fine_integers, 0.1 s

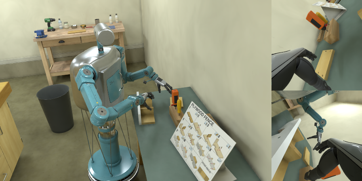R 403 15 140, 43 45 -78, -16 89 43, 80, tips 15 -1 124, 22 94 125, 4 94 125. L 431 292 88, 27 15 -95, -93 29 -22, 96, tips 16 12 123, 21 -105 124, 4 -106 125. Base. Camera 931 -1375 1055, -37 80 -47, 92 38 -8
40307,1549,14035,-692,25920,6370,7990,1487,-88,12416,2151,9396,12505,388,9409,12502,43109,29172,8818,-17084,22600,-606,9600,1571,1240,12291,2134,-10541,12434,424,-10600,12534,0,0,0

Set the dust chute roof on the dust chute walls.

40291,1556,14006,-695,25921,6386,8005,1494,-86,12420,2147,9413,12503,392,9425,12503,46230,28778,7791,-19511,21357,423,9600,1566,1262,12333,2124,-10497,12424,432,-10588,12516,3,-28,2
